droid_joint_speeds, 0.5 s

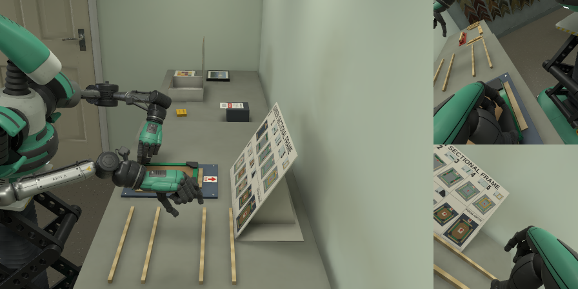R joints 90 86 -78 118 51 -39 46, 573 -332 164, 46 4 -89, 88 8 47, 36, tips 15 12 125, 15 81 125, 7 44 74, -10 40 66, -21 39 60. L joints 63 59 -54 113 110 -82 -37, 379 140 56, -26 0 -97, -2 100 0, 23, tips 15 -20 124, 16 -72 125, 6 -45 62, -10 -43 56, -22 -41 51. Torso joints 231. Base. Camera 638 -1286 760, 0 91 -41, 100 0 2

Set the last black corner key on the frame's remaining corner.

[0.00, 0.00, 0.00, 0.00, 0.00, 0.00, 0.00, 0.63, 0.000, 0.000, 0.000, 0.000, 0.000, 0.000, 0.000, 0.000, 0.000, 0.000, 0.000, 0.000, 0.000, 0.000, 0.000, -0.04, 0.07, 0.01, 0.05, -0.03, 0.07, -0.04, 0.92, 0.000, 0.000, 0.000, 0.000, 0.000, 0.000, 0.000, 0.000, 0.000, 0.000, 0.000, 0.000, 0.000, 0.000, 0.000, 0.000, 0.000, 0.000, 0.000]
